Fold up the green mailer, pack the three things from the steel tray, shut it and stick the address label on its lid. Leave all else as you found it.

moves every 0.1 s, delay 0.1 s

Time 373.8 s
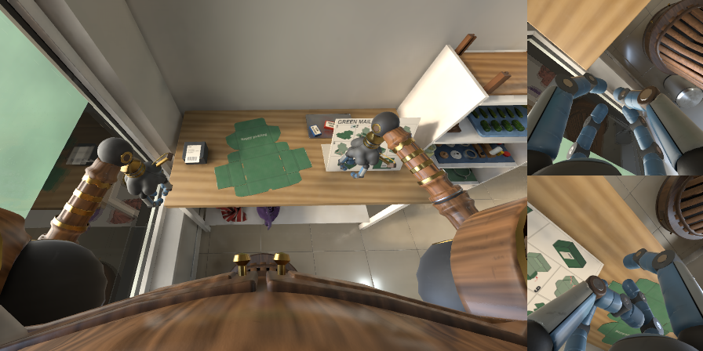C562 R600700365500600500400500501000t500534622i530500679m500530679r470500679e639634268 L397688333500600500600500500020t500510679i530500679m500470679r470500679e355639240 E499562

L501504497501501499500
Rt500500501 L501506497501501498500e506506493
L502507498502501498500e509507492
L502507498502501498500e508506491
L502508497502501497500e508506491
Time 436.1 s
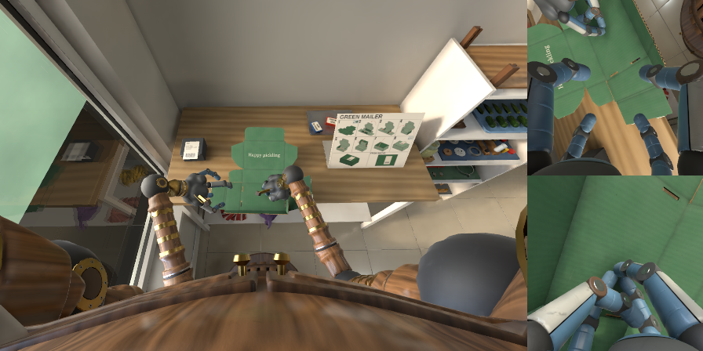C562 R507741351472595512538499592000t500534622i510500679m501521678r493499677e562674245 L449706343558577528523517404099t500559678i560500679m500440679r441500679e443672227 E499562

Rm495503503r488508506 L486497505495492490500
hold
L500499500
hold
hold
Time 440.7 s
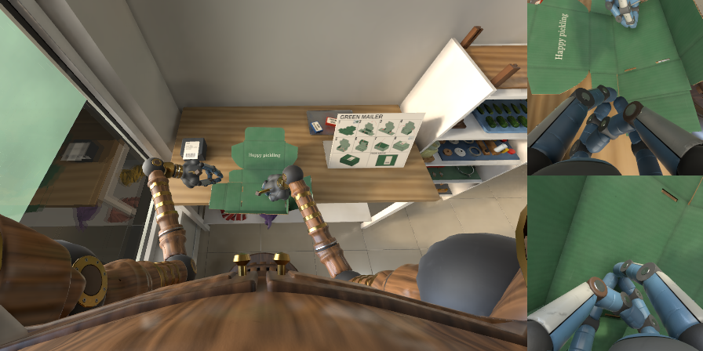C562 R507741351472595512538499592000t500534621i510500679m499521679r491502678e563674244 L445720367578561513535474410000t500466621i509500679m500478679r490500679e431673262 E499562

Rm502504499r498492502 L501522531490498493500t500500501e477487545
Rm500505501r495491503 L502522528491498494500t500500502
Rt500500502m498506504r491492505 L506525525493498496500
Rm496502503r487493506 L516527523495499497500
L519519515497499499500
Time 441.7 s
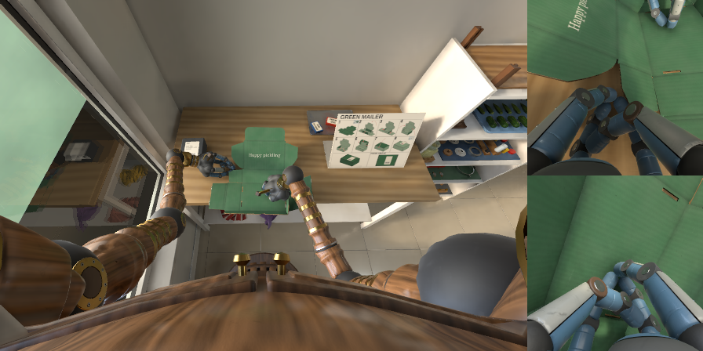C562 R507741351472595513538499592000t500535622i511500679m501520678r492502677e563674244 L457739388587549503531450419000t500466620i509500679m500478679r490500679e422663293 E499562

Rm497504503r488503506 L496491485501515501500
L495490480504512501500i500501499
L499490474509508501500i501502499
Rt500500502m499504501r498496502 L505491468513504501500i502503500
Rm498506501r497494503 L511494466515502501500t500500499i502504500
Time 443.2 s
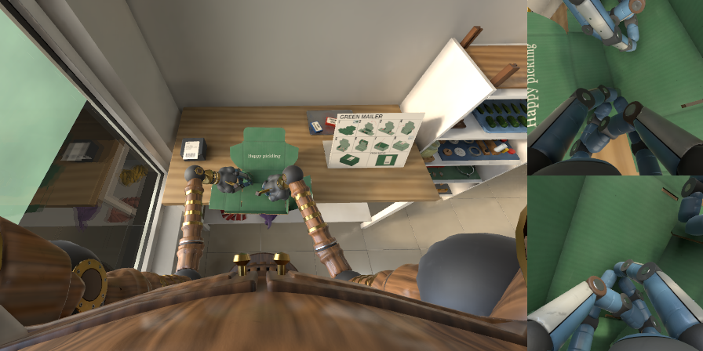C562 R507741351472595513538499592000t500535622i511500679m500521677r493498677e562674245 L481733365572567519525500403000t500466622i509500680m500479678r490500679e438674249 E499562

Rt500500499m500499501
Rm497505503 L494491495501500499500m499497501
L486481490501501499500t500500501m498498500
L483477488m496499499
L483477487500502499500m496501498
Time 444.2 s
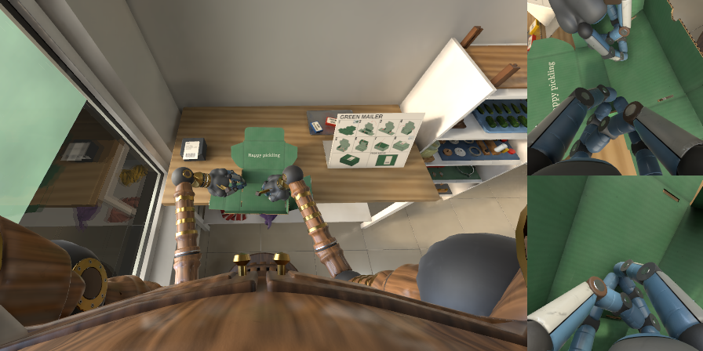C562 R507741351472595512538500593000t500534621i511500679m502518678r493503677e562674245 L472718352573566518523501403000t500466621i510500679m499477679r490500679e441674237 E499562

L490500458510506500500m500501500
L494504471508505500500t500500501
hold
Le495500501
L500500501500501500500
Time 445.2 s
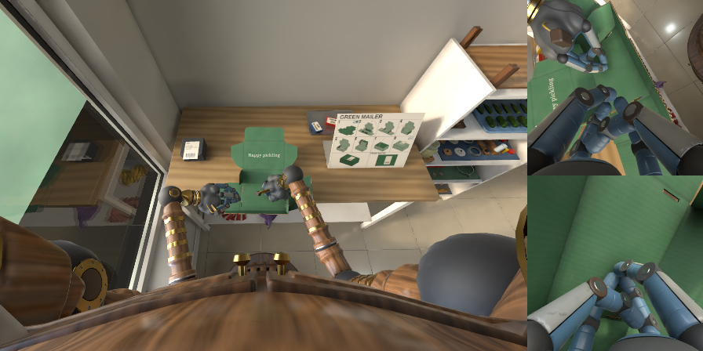C562 R507741351472595512538500593000t500534621i510500679m502518678r493502677e562674245 L467717334574564520514516402000t500466621i510500679m500478679r490500679e444670220 E499562

L493513461516506499500t500500501e494485458
L494515463516507500500
L494519464515506500500
L497528473511505500500
L500539485507503500500
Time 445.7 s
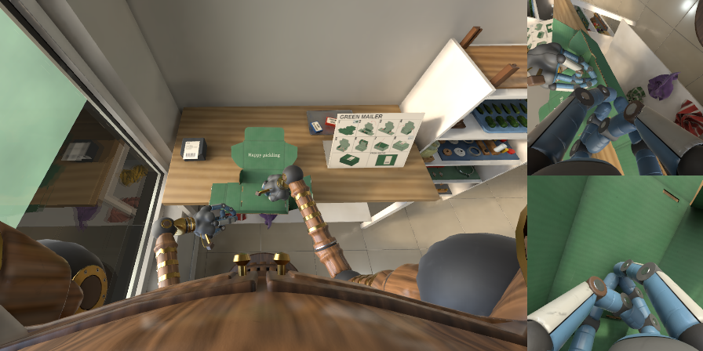C562 R507741351472595512538500593000t500535621i510500679m502518678r492503677e562674245 L463725314578556529502544410000t500466622i510500679m500478679r490500679e443663199 E499562

L502546495t500500499
L502546501
L494527508
L483503514498499501500
L480491520497499501500t500500501
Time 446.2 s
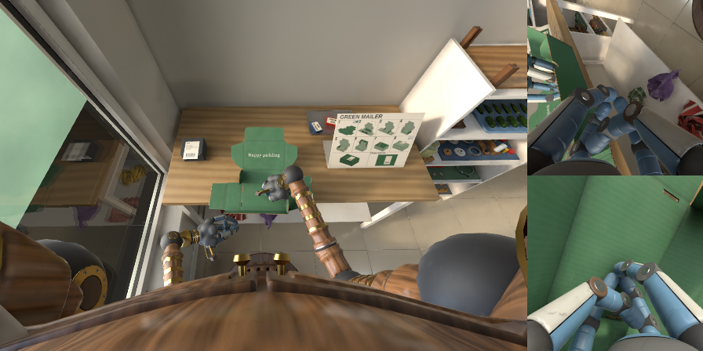C562 R507741351472595512538500593000t500534621i510500679m502518678r492503677e562674245 L463746311580553530500549413000t500466621i510500679m500478679r490500679e442665203 E499562

L483488524497499501500
L489486526497498501500
L495485528496498500500m500499500
L500485529492498501500m501498501
L504486529488497502500t500500499m501497501
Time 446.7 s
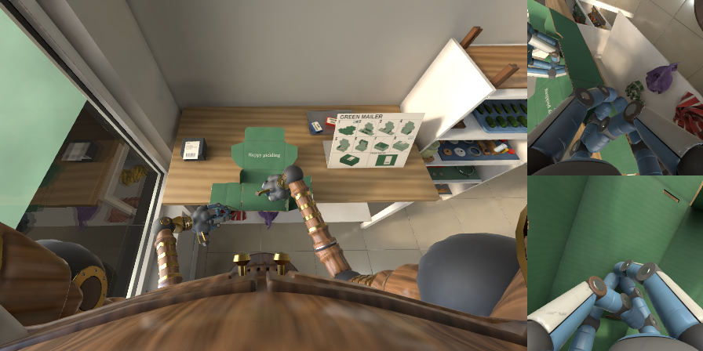C562 R507741351472595512538500593000t500535621i510500679m502518678r492503677e562674245 L455739325578555530503544410000t500466622i510500679m500479678r490500679e439669214 E499562

L509487527485497501500m501495502
L512489523484497501500
L513492518484498502500
L514494514484500502500t500500501m500497501
L519495511485501502500m500499500
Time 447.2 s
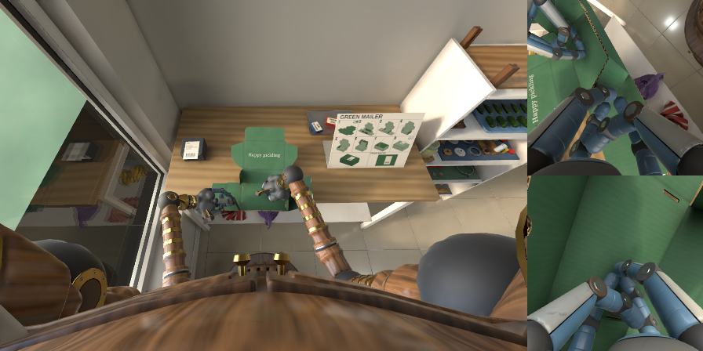C562 R507741351472595512538500593000t500535621i510500679m502518678r492503677e562674245 L459734338575564517507518402000t500466621i510500679m500476679r490500679e437672228 E499562

L525495509488501503500m500501500
L529497504493502506500i501500499m500503499
L532498498498504508500i502500500
L531501491500504509500t500500499i503500501
L529505485500503509500t500500498i505500502
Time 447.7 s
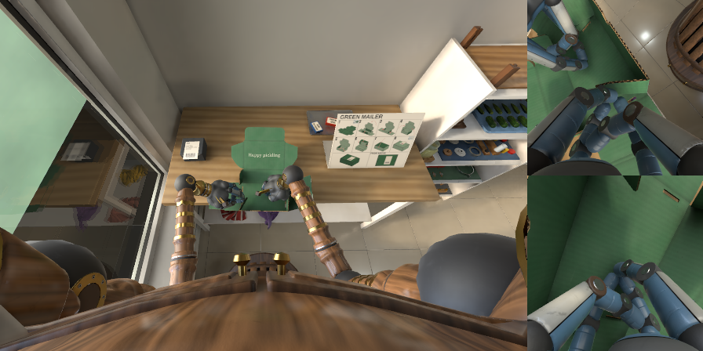C562 R507741351472595512538500593000t500535621i510500679m502518678r492503677e562674245 L473732341569573502503500400000t500466622i509500678m500477679r490500679e436674236 E499562

L525509481500502509500t500500499i505500503
L519511479500501507500i504501503
L511508484500500504500t500500502i501501502
Li497500499r500502500
L496495503500500498500t500500501i496500498r499506501
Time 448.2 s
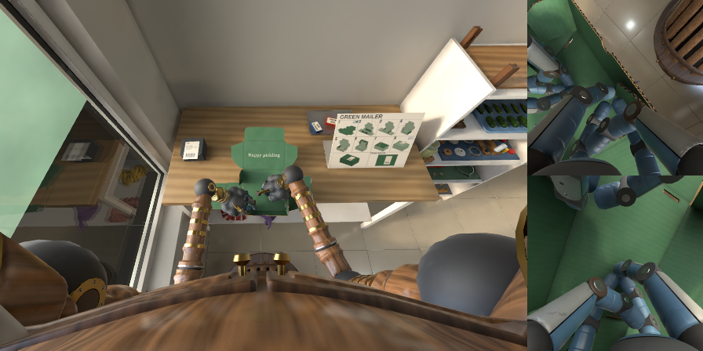C562 R507741351472595512538500593000t500535621i510500679m502518678r492503677e562674245 L484737332558582500500500400000t500465621i514500681m500477679r491497678e436673229 E499562

L490488512500500495500r497509502
L486485516500499494500r496509502
L484485516500499494500t500500499r496505501
L473492513501498492500t500500498r498499500
L461503510501496488500r501495500
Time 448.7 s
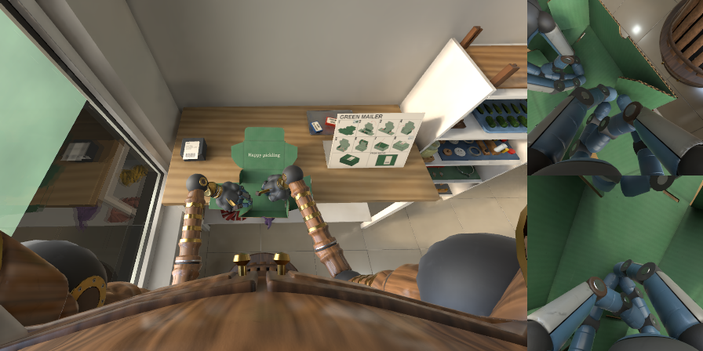C562 R507741351472595512538500593000t500534621i510500679m502518678r492503677e562674245 L478731338564577501501500400000t500465622i510500679m500477679r488507680e436673234 E499562

L456503512500495486500t500501500i495501497r502494499
L458497517501494485500t500500501i487505494
L461491522501494485500t500500502r502498499
L465487524501495486500
L478490516501497491500
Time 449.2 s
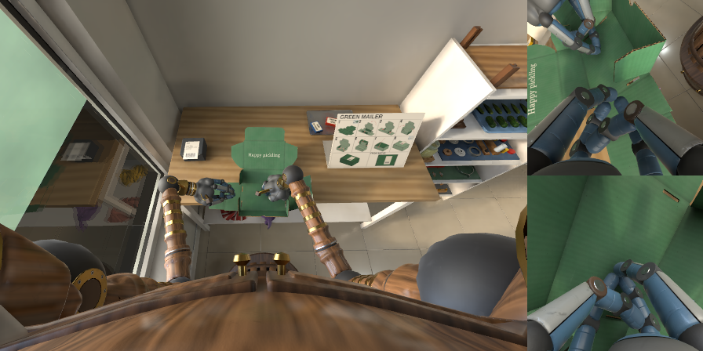C562 R507741351472595512538500593000t500535621i510500679m502518678r492503677e562674245 L458728348582557509511500401000t500466621i508501678m500477679r490501679e435674245 E499562

L493496505501499497500i498500499
Lt500500499
L501499499t500500498
L501499500500500500500t500503506i506500501m500494500
Lt500511524i506499501
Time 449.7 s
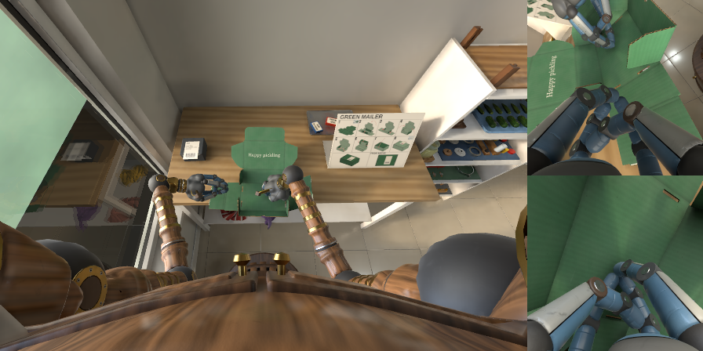C562 R507741351472595512538500593000t500534621i510500679m502518678r492503677e562674245 L452725352586550512513500401000t500466621i507502678m500477679r489500679e433674250 E499562

Lt500511524m500494500
L500500499t500509512i506499501m500494500
Lt500508505i506499500m500494499
Lt500516520i506499501m500494500
Lt500517521i506499500m500493500
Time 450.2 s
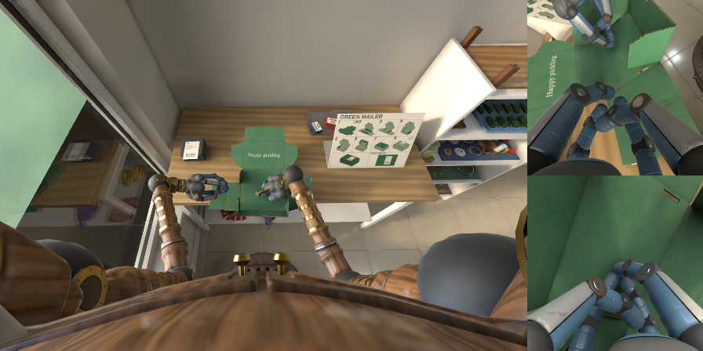C562 R507741351472595512538500593000t500535621i510500679m502518678r492503677e562674245 L452725352586550511513500401000t500478643i515501679m500469679r490500679e433674251 E499562

Lt500519520i506500500m500492501
Lt500521516i506500500m500492501
Lt500521515i506500500m500491501
Lt500522513i506500500m500491501
Lt500522511i506500500m500491501
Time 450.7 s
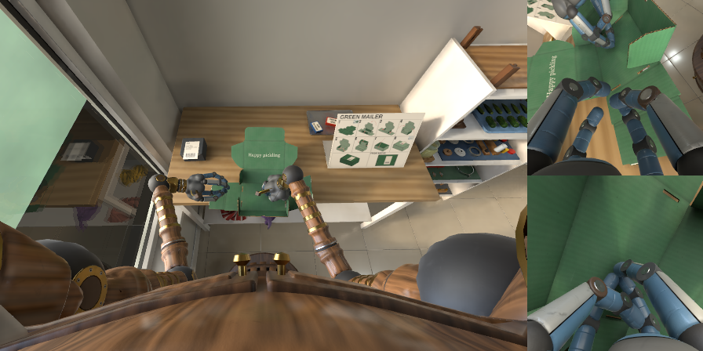C562 R507741351472595512538500593000t500534621i510500679m502518678r492503677e562674245 L452725352586550511513500401027t500505672i524500679m500458679r486502681e433674251 E499562

Lt500522508i506500499m500491500
Lt500509503i506500500m500493499r506500497
Lt500511500i506500499m500486502r513500492
Lt500510499i506500499m500486501
Lt500522504i506500499m500486501r512500492
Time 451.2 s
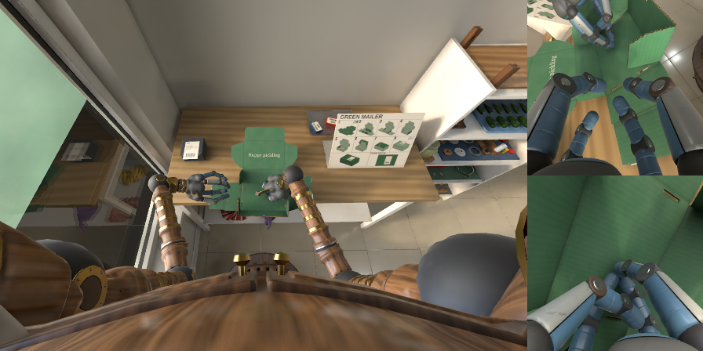C562 R507741351472595512538500593000t500535621i510500679m502518678r492503677e562674245 L452725352586550511513500401067t500531683i532500678m500445680r495500676e433674251 E499562

Lt500522504i508500501m500486501r512500492
Lt500522503i509500501m500486500r511500491
Lt500522501i509500501m500487500r511500491
Lt500522500i509500501m500489499r509500492
Lt500522499i509500501m500490498r507500493
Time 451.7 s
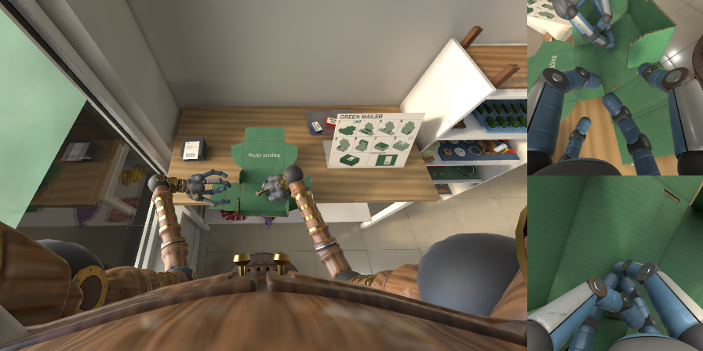C562 R507741351472595512538500593000t500535621i510500679m502518678r492503677e562674245 L452725352586550511513500401121t500564687i543500678m500423682r513500663e433674251 E499562

Lt500522497i509500501m500491498r505500494
Lt500522495i509500500m500493498
Lt500522494i509500500r502500496
Lt500522493r502500496
L501499500t500521492r502500496
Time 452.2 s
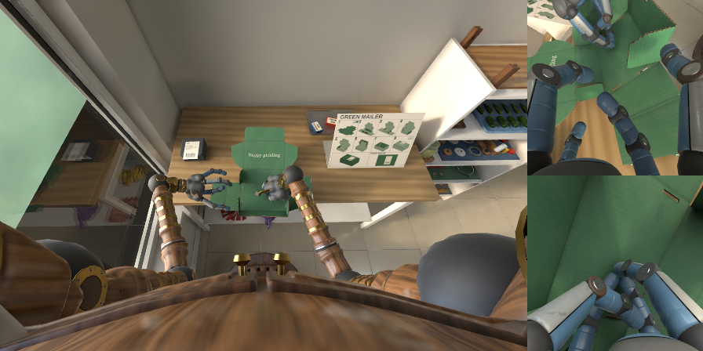C562 R507741351472595512538500593000t500535621i510500679m502518678r492503677e562674245 L452725352586550511513500401169t500599683i556500679m500411679r520500655e433674251 E499562

L504499505494498498500t500521490r502500496
L507499512487496496500t500520489r502500496
L507499515484495495500t500519488r502500496
L508500515483494495500t500519487r501500496
L508499515483494495500t500517486r501500496
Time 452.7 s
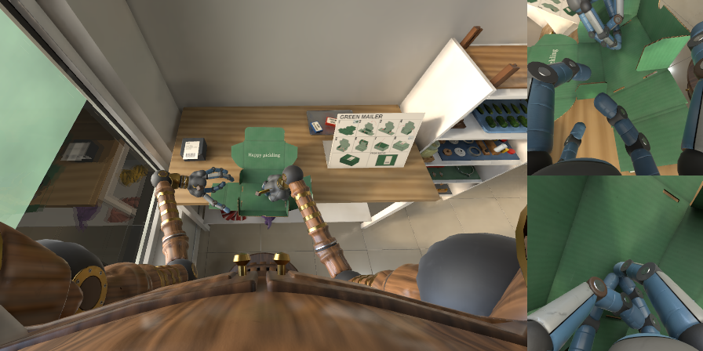C562 R507741351472595512538500593000t500535621i510500679m502518678r492503677e562674245 L454725357588547508518483403195t500632668i559500679m500410679r523500649e432673257 E499562

L508498515484495495500t500512489r501500496
L507499514484495495500t500506495r501500496
L507500515483494495500t500503498r501500496
L508499515483494495500r501500496
L508499515484495495500t500498501r501500496
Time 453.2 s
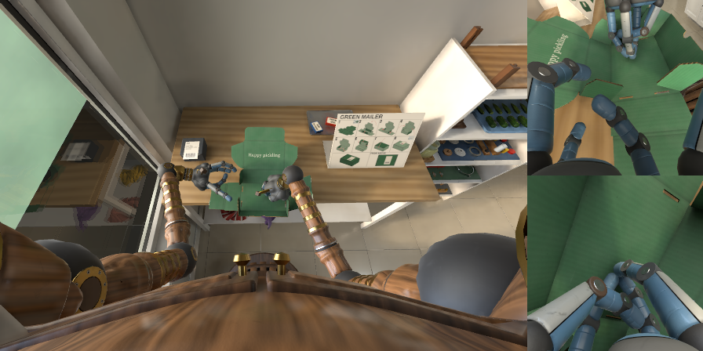C562 R507741351472595512538500593000t500534621i510500679m502518678r492503677e562674245 L459725365592540503524450417195t500650653i559500679m500410679r525500642e431672269 E499562

L508499515484495495500t500497502r501500496
L508499515484494495500t500499501r501500496
L508499514484494495500t500502499r501500496
L507499514484494496500t500502498r501500496
L505499509490496497500t500500499r500500496
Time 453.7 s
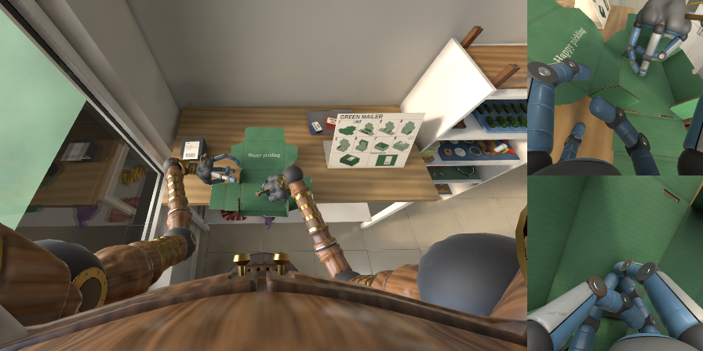C562 R507741351472595512538500593000t500535621i510500679m502518678r492503677e562674244 L463724373595531501525424441195t500649654i559500679m500410679r527500636e430669280 E499562

L502499503497499499500t500499501r500500496
Lt500501500r500500496
Lr500500496
Lt500499500r500500496
Lr500500496
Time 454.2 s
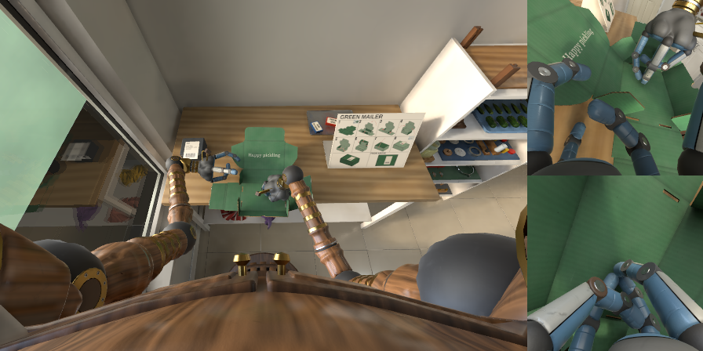C562 R507741351472595512538500593000t500534621i510500679m502518678r492503677e562674244 L464724376596529501525418449195t500650653i559500679m500410679r527500630e430668283 E499562

L504499499t500500499r500500496
L513499498t500502499r500500496
L521499498501500500500r500500495
L524499498t500501499r500500496
L524498498501499500500t500498502r500500496
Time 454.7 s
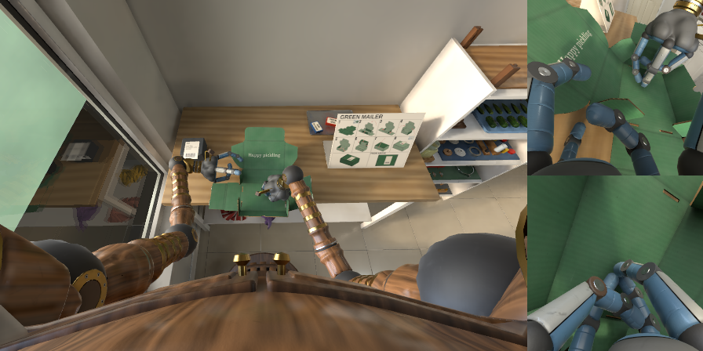C562 R507741351472595512538500593000t500535621i510500679m502518678r492503677e563674244 L469724376596529501525418448195t500651653i559500679m500410679r527500623e431668281 E499562

L523499498501499500500t500499501r499500496
L519497495503500500500t500500499r499500496
L510495488507500499500t500500499r499500496
L502495482511500499500t500501499r499500496
L499499480515501499500
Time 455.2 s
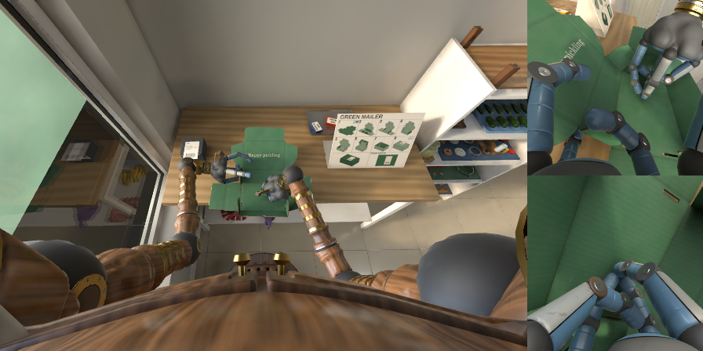C562 R507741351472595512538500593000t500534621i510500679m502518678r493503677e562674244 L479722373596529503525421444195t500648655i559500679m500410679r526500617e434671274 E499562

L499504480517502499500r500500498
L499507481517503499500m499501500
L499508482517505499500
L498508483516507499500
L498507486515508500500m499502500
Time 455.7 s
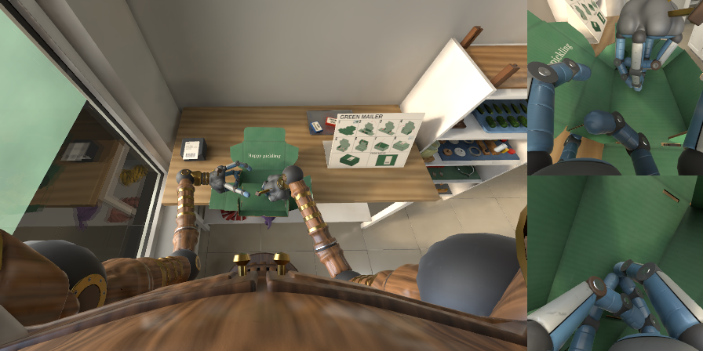C562 R507741351472595512538500593000t500535621i510500679m502518678r492503677e562674245 L479725363596526507521443421195t500650653i559500679m500410679r526500614e434673262 E499562

L498507487515508502500m499503500
L498507488515508502500m499504501
L499507489515508502500m499505501
L499507490515507503500
L499507490515507504500m500505501
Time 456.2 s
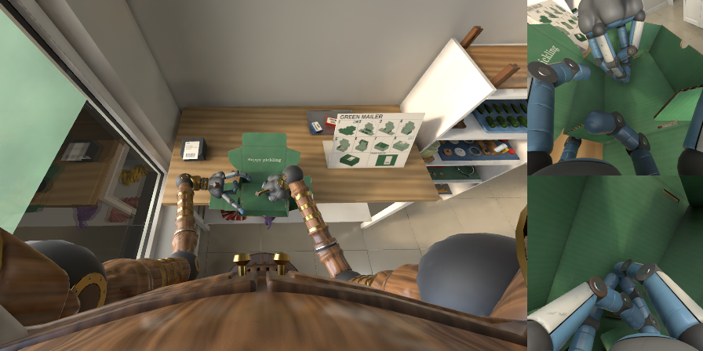C562 R507741351472595512538500593000t500535621i510500679m502518678r492503677e562674245 L477729356597526500508470405195t500650653i559500679m499410679r526500614e434673262 E499562

L499508490515507505500m502505501
L499509490515507505500m503504500
L499508492512506504500m504504500
L500503496506504502500m503503500
hold
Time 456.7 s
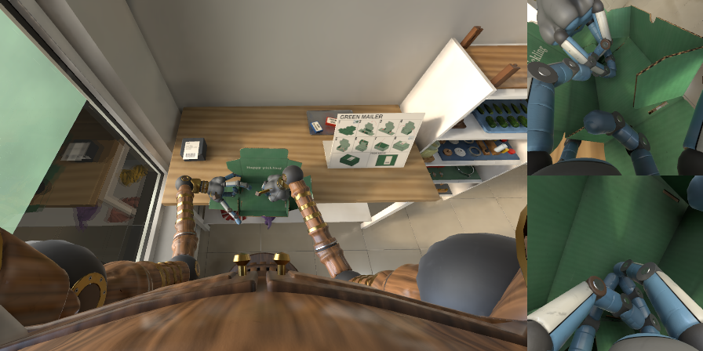C562 R507741351472595512538500593000t500535621i510500679m502518678r492503677e562674245 L476734351594534497498498400195t500650653i559500679m501411679r526500614e434673259 E499562

Lm501503500
L501500499500500500500m500502501
Lt500481516m499501501
L501499499t500476518m499500500
Lt500479516
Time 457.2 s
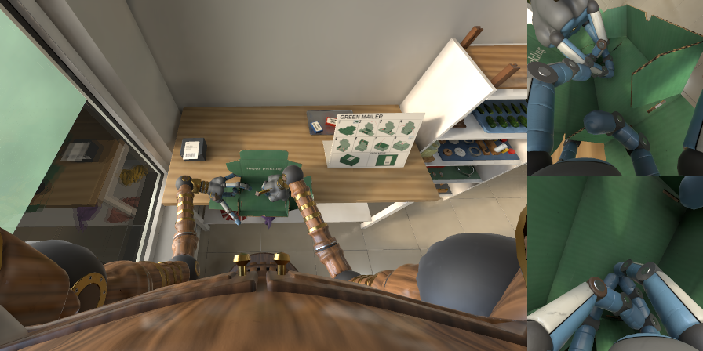C562 R507741351472595512538500593000t500535621i510500679m502518678r492503677e562674245 L476734351594534497496500400195t500647657i559500679m501410679r526500614e434673259 E499562

Lt500477513m499514502
Lt500476511m499514502
Lt500476511
Lt500475508
Lt500474506
